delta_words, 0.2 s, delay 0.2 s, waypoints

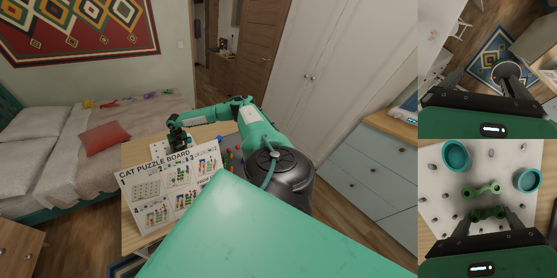R -189 656 615, -1 100 0, 91 1 42, 77. L -644 249 -195, 0 100 0, 57 0 82, 110. Base. Head -55 43. Camera 696, 0 68 73, 100 0 0

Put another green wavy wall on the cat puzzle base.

R down 2 near 1 cw 1 open 12 L away 1 B500500500
